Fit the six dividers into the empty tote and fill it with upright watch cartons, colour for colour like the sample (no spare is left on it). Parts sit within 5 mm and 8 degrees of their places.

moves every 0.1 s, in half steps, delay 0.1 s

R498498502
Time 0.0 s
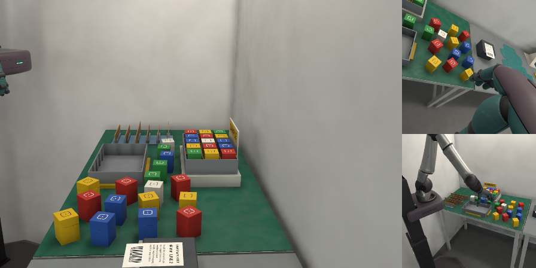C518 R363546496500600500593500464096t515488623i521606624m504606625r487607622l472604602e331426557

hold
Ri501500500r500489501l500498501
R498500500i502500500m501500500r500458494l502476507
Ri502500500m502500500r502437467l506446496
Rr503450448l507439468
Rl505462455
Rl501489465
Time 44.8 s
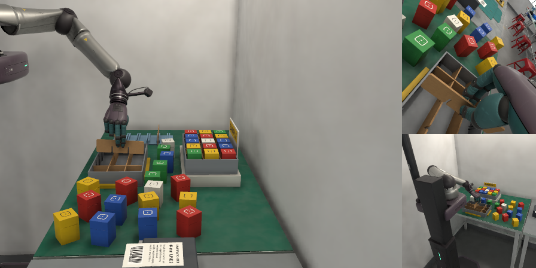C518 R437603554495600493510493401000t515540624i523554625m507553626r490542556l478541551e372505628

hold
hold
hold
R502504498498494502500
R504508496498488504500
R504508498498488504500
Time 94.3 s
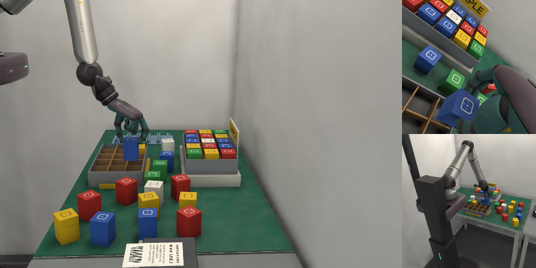C518 R450592536500600499600500501040t515519624i523574625m506574625r489542556l478542551e404457555

R496498616
R495498592500494500500
R497498556
R499498528500498500500
hold
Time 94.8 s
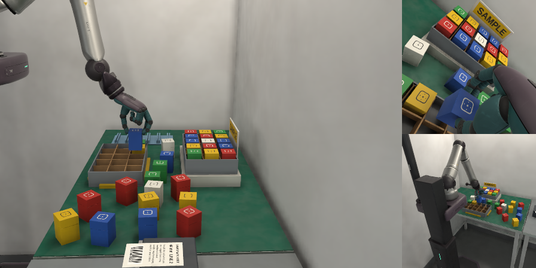C518 R450592559500600499600500507040t515519624i523574625m506574625r489542556l478542551e401457571

hold
hold
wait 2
R498498496
hold
hold
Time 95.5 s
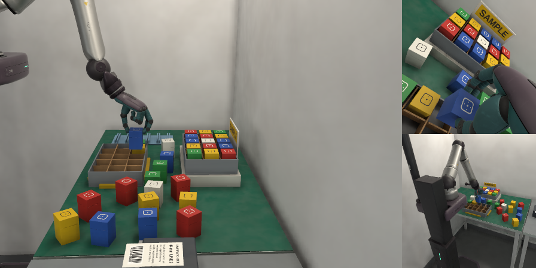C518 R450592560500600499600500507040t515519624i523574625m506574625r489542556l478542551e401457572

hold
R498520498e511524515
R498544498500500498500e523546521
R496574498e537576528
R498588498500500496500
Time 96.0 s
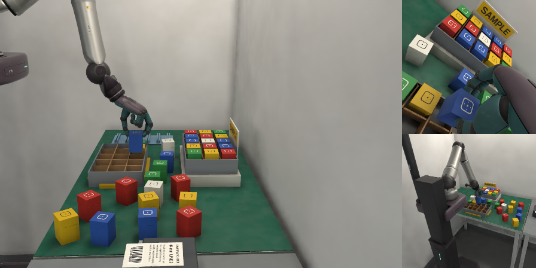C518 R450596560501600499600500507040t515519624i523574625m506574625r489542556l478542551e402459574

R496588496
R498574496t501509499i500496500m500495499
R498546498t500503500i500499500m500498500
R498522498t500499500i500501500m500501500
Rt500497500i500503500m500503500
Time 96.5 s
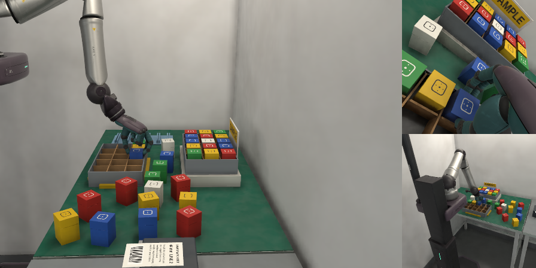C518 R450611559502600499600498507042t515518624i524575625m506575625r489542556l478542551e410475577

Rt500496500i500504500m500504500
hold
Rm500502500r500499502l500498502
Ri500501500r500499503l500499503
R498496498m500501500r500498507l500499504
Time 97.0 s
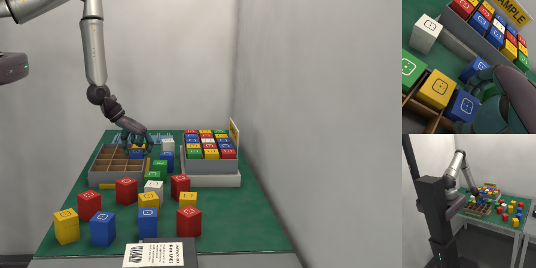C518 R450611559502600499600498507050t515514624i524579625m507579625r490542557l478541552e410476577

R498476494500502500500l501498504
R497454484t500498500i500503500m500503500l501498505
R497450448500504500500m500502500r500500502l501500503
R495460408500508500500r500500502l501500502
R494478376500510500500r500500502l500500502
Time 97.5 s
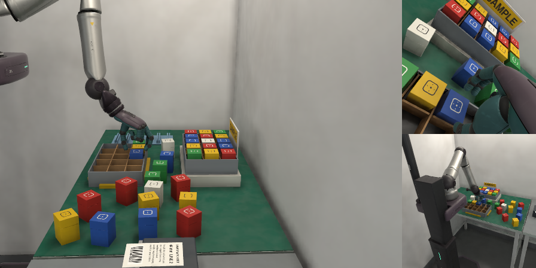C518 R450605555502600499600498505054t515512624i524582625m507581625r490540564l478540558e408471575

R495488362502510500500r500500502e517494397
R493496357502508500500l500500501
R493498357502508502500
R493500357500510502500
R493498357500510500500
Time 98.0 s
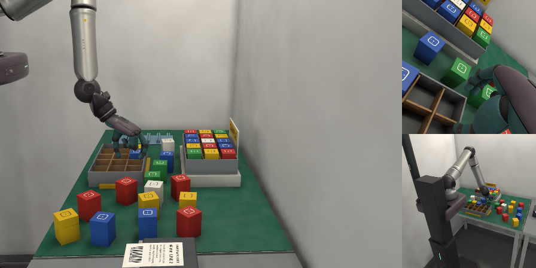C518 R449603527501600500600499499055t515512624i524582625m507581625r490540566l478539560e411469554

R493498357500510500500
R493498357500510500500e491514399
R493500357500510500500e487516405
R493500357500510500500e485518409
R493498357500510500500e480520411
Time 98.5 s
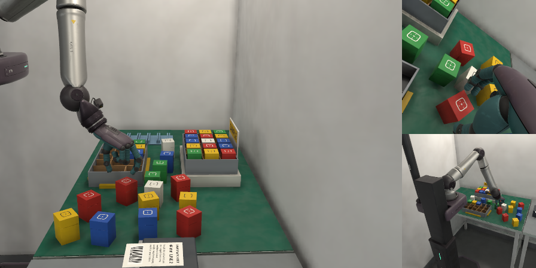C518 R448604498501600500600499492055t515512624i524582625m507581625r490540566l478539560e410471532

R493498357500510502500
R493498357500510502500
R493498359500510500500
R493498359500510500500
R495500366500510500500
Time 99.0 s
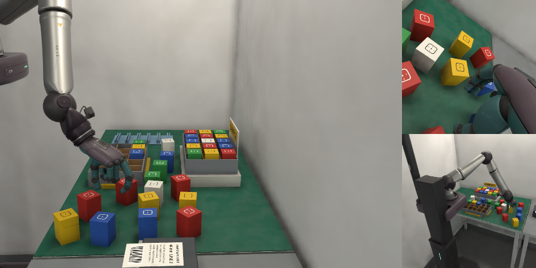C518 R447604468500600500599500485055t515512624i524582625m507581625r490540566l478539560e406476514

R494502384
R495504410498506500500
R495504446
R497502474
hold
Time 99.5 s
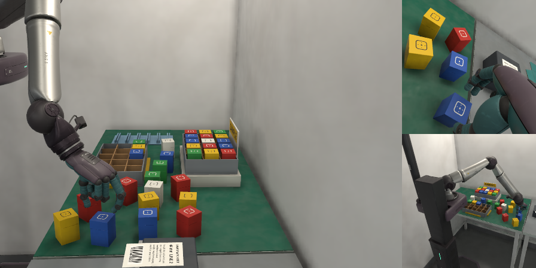C518 R447605448500600500598500480055t515512624i524582625m507581625r490540566l478539560e402484503

hold
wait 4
R498496506
hold
hold
hold
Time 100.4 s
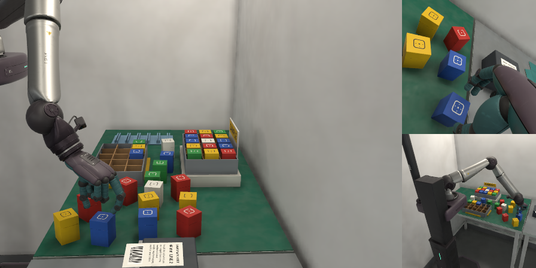C518 R447605448500600500598500480055t515512624i524582625m507581625r490540566l478539560e402484503

hold
R500514502
R502530500
R502544500
R502544500
R500530500
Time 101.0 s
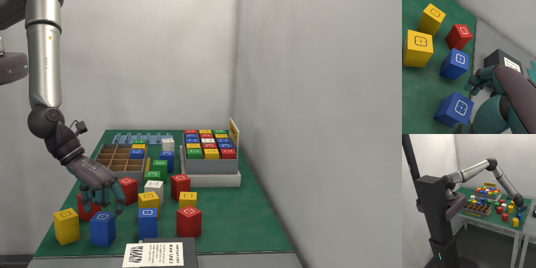C518 R447608448500600500598500480055t515512624i524582625m507581625r490540566l478539560e402488502

hold
hold
Rt500506500i500494500m500494500
Rt500512500i500488500m500488500
Rt500508500i500492500m500492500
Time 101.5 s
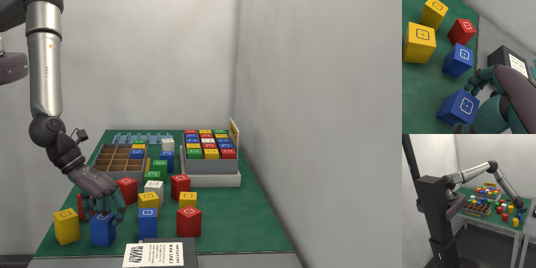C518 R447612448500600500598500480052t515513624i524581625m507580625r490540566l478539560e402491501

Ri500499500m500499500l501500499
Rt501509498i500499499m500499498r500500497l501500497
Rt501513497i499497499m499496498
R498494502t501511498i499495499r500500497
R498474502t501511498i499492499m500492498r500500497l501500498
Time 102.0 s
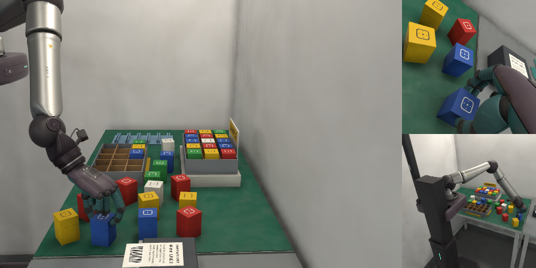C518 R447613448500600500598500480041t515520624i523576625m506576625r490540563l479539557e402491501

R498446504l501501498
R500412508t500511498r500500497l500501498
R499392518t500512498m500493499r500501497l500500498
R499402552500496500500
R500428588502492500500i500494499r500501497l500501498
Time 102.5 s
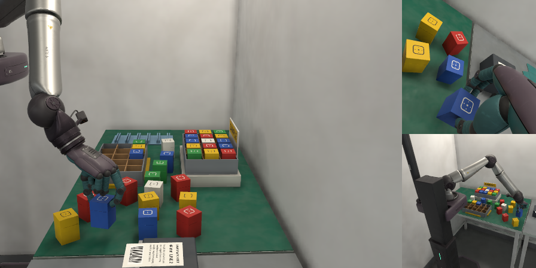C518 R448599449500600499598500480040t515519624i523575625m507575625r490540559l479540554e402482504

R502460620502490500500
R503480632502488500500
R503492638500488500500r500501499l500501499
R503496640500488500500
R503498642500488500500e514468577
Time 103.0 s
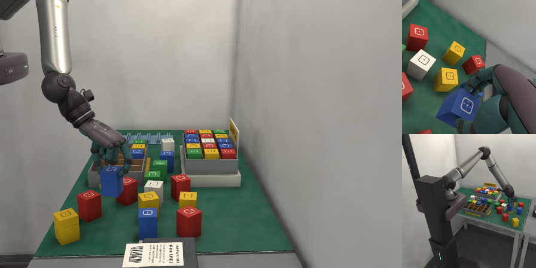C518 R449592473500600500599500487040t515519624i524575625m507575625r490542557l478542552e402467517

R501500640500490500500r500501499l500500499
R501500640500490500500
R501498638500488500500
R501498640502488502500
R503498640502488502500
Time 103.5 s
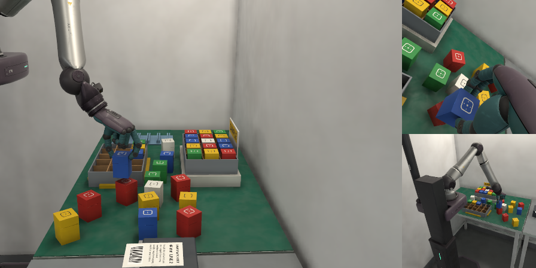C518 R449592502500600500600500495040t515519624i524575625m507575625r490543556l478542551e405461533

R503498640500488500500e503488596
R503500638500488500500e503492600
R503498638500488500500
R501498632500490500500
R500498614500492500500
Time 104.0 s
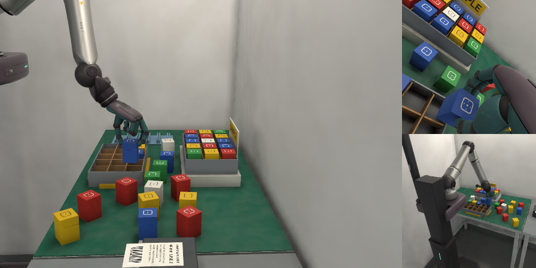C518 R451592531500600500600500503040t515519624i524575625m507575625r490543556l478542551e406459552

R499498590500494500500
R499500554
R499500526
hold
hold
